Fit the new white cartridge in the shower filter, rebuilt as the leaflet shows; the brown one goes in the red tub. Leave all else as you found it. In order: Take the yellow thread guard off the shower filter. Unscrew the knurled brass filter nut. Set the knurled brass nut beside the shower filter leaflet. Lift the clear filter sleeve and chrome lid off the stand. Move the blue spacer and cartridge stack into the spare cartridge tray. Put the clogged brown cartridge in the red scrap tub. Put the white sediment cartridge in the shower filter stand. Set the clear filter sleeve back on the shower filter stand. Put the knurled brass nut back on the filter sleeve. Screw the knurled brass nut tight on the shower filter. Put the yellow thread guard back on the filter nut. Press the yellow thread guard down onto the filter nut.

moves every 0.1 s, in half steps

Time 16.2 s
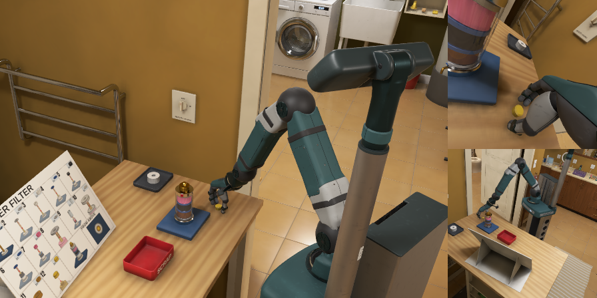C530 R505750586500600500445500583057t515511625i521584625m504582625e550622525

Rt500463495i499535495m500519500
Rt500489499i500513498m500513500
Rt500505502i500495502m500511500
R500502500t500511503i501489504m500508500
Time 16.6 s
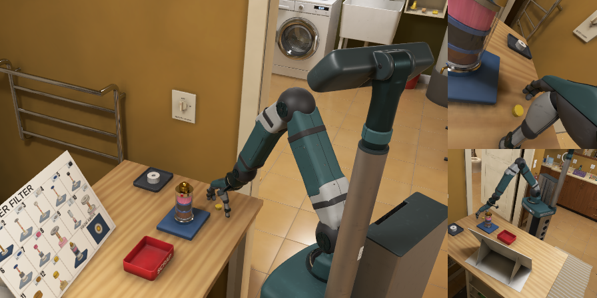C530 R505750586500600500445500583093t515493623i521603624m504598625e550622526

hold
R498482499i500496501
R494458498m500501500
R479430487500494500500m500497500
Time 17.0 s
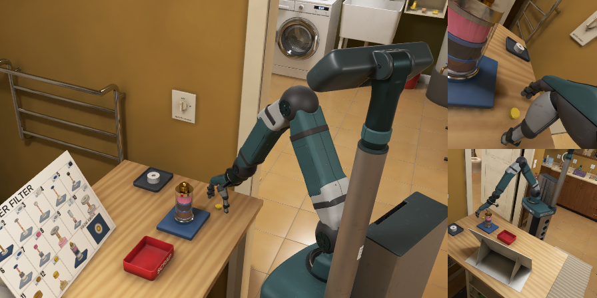C530 R504744586500600500444500583087t515497624i521596626m504601625e551620523

R462414476500490500500m500496500
R448410468500486500500m500496500
R437414464500484500500
R430420459498484499500
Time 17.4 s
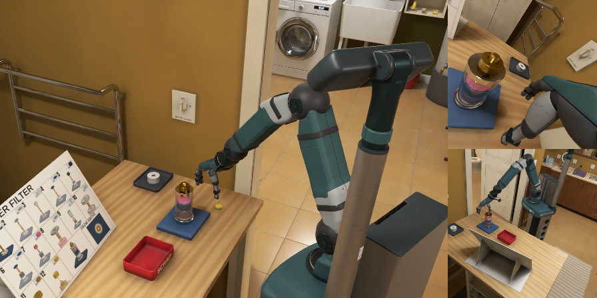C530 R493725579500600500436500577084t515497624i521596626m504597625e555613511

R426422458498484499500
R425426455500482500500
R423430454500482500500
R435444459500486500500
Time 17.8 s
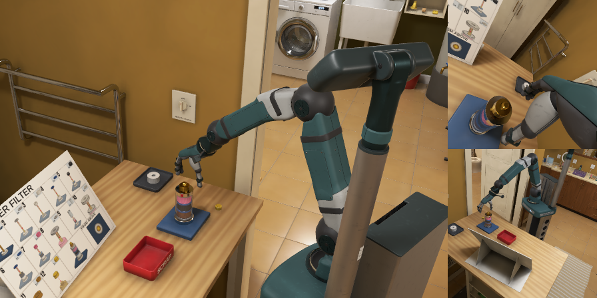C530 R479711571501600500427500569084t515497624i521596626m504597625e556610503

R450458469499490502500
R471476482
R488490491500498500500
hold
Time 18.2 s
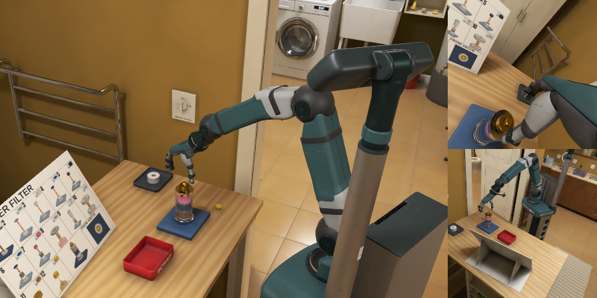C530 R472705567500600500424500565084t515497624i521596626m504597625e555609501

hold
R498514499
R497530501
R497540503
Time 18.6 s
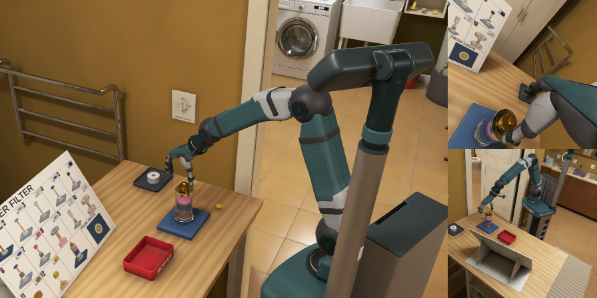C530 R472709567500600500424500565084t515497624i521596626m504597625e554610502

R495540507
R491526516500502500500
R490510526
R496502526500504500500
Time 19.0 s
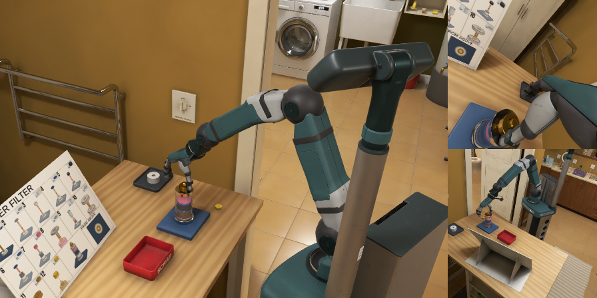C530 R471714571501600500425501566090t517491623i521596626m504597625e550613506

R499500523t498505501
R498498521t498508502
R494500519502502501500t498510502
R491500518t500511502
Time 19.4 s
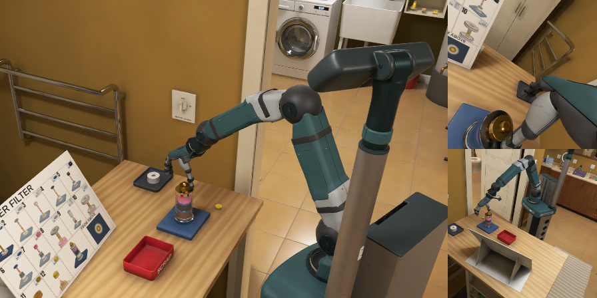C530 R470714575500600500426500567090t511492623i521596626m504597625e549614508

R489500517t502512502
R486500514t505512502
R485500511t506509502
R484500507500500500500t507506501
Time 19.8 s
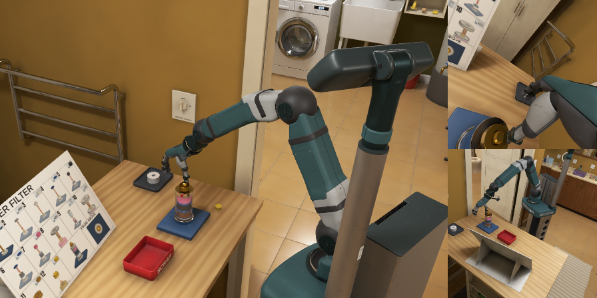C530 R467714577500600500426500567079t513503625i521596626m504597625e547615510

R486500503t507503501
R491498501t505499500
Rt504497500
R500500500500500500500t502495499
Rt501494499
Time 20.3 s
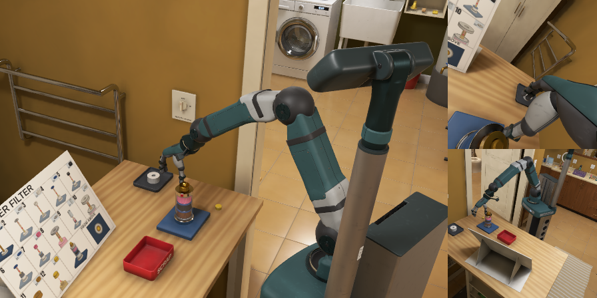C530 R466714577500600500425500567077t517504625i521596626m504597625e546616511

Rt501493499
R495500496t500492499
R490500494500498500500t500491499
R487500490500496500500t501490499
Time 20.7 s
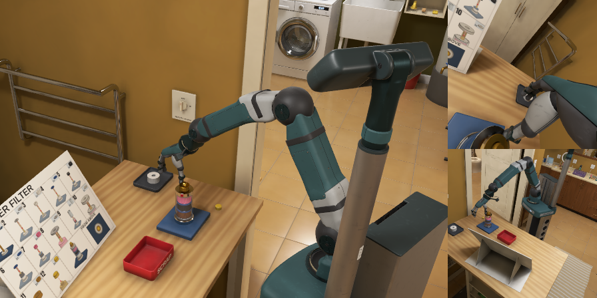C530 R464714577500600500425500566080t515502625i521596626m504597625e545616511

R487500488t502491499
R491500486500498500500t503491498
R492500482500498500500t503491498
R495498481500498500500t503491498
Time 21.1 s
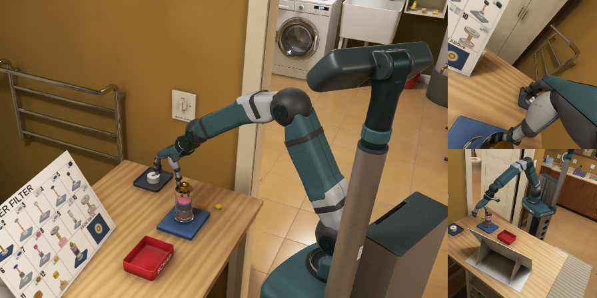C530 R461714574500600500423500564082t515500625i521596626m504597625e544616510

R499500480500498500500t503490498
R504500480500498500500
R507500481t502489498
R511500483500498500500t499489498
